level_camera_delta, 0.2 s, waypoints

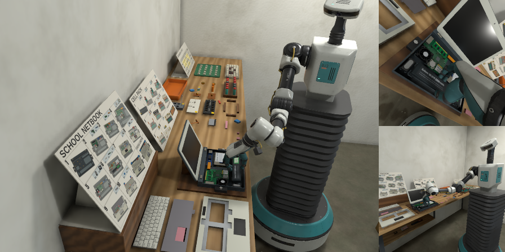R 229 769 991, 18 98 12, -98 17 13, 31, tips 14 24 124, 23 70 125, 6 70 125, -10 43 56, -22 41 51. Base. Camera 810, 2 50 87, 100 -3 0

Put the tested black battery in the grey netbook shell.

R499502500500500498485t502519495i499490498m500492497r500499500l500500500 B500500500
